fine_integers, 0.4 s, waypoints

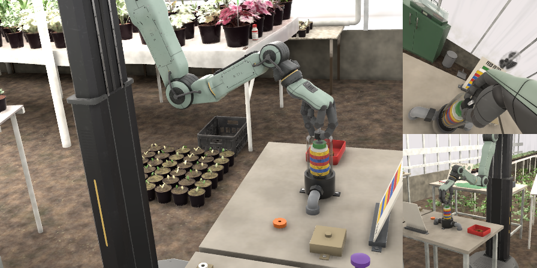R 655 -41 205, 2 0 -100, 97 -24 1, 20, tips 20 36 148, 31 76 150, 8 74 149, -13 51 67. Base. Camera 973 -1481 815, -41 83 -37, 91 40 -9
65506,-4060,20469,24677,19330,227,2008,1979,3586,14820,3078,7560,14997,790,7448,14932,-1343,5125,6740,0,0,0

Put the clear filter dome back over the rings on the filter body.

65478,-4054,20466,24733,19255,223,2189,1979,3486,14820,3019,7757,15010,790,7549,14932,-1340,5072,6763,21,0,-2
